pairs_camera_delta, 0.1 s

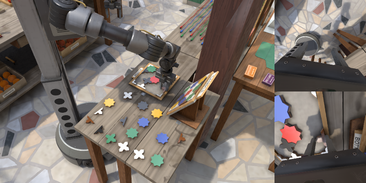R 163 -26 1419, 0 66 75, 82 43 -38, 33. L -167 -538 1672, 0 67 75, 99 9 -7, 80. Base. Camera 1879, 0 -66 -75

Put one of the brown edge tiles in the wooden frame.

R: position x=-1 y=+2 z=+3 grip=-12 | L: position x=+0 y=+0 z=+0 | base forward=+0 left=+0 turn_left=+0.0
